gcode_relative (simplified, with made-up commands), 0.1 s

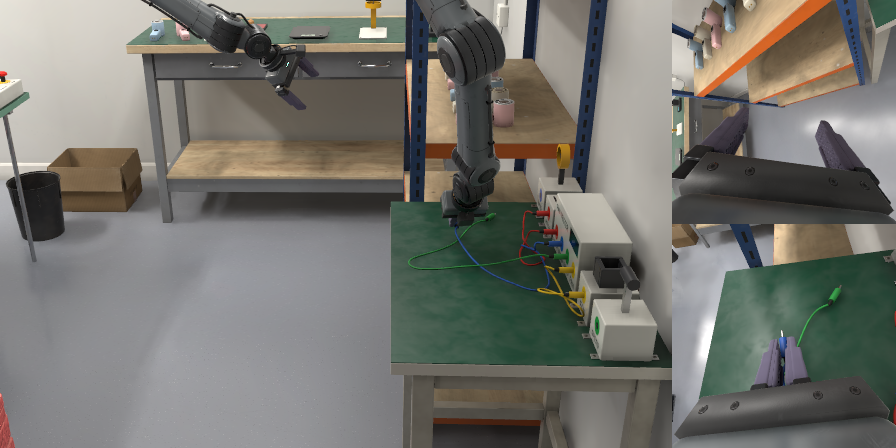R 267 -255 52, 38 59 -71, 84 -54 0, 11. L 212 269 258, 71 0 -71, -66 -35 -66, 94. Base. Camera -935 -1464 833, 53 74 -42, 81 -59 -2

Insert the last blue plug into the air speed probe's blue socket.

T1 G91 G1 X12.0 Y2.5 Z2.5 A-0.1 B0.1 C-5.1 S0.0
